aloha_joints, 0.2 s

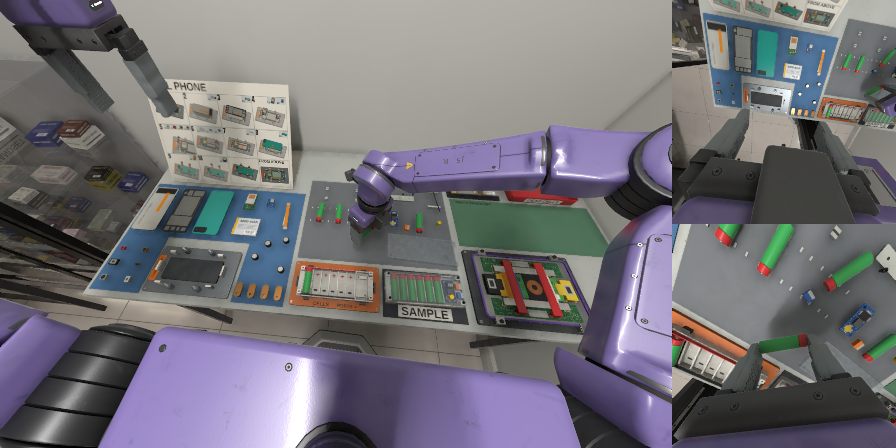R joints 118 21 59 109 89 76 8, 424 -33 872, 1 0 -100, 74 -67 1, 64. L joints 170 55 41 95 6 -143 84, 406 347 1199, 0 0 -100, 0 -100 0, 94. Torso joints 681. Base. Head 7 58. Camera 119 9 1383, 53 7 -85, 12 -99 0
[2.963, 0.954, 0.717, 1.649, 0.101, -2.495, 1.472, 1.00, 2.063, 0.358, 1.037, 1.903, 1.552, 1.326, 0.132, 0.68, 0.681, 0.000, 0.000, 0.000, 0.124, 1.011]

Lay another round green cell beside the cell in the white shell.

[2.962, 0.955, 0.717, 1.649, 0.100, -2.494, 1.472, 1.00, 2.056, 0.239, 1.115, 1.970, 1.551, 1.315, 0.003, 0.57, 0.681, 0.000, 0.000, 0.000, 0.124, 1.011]
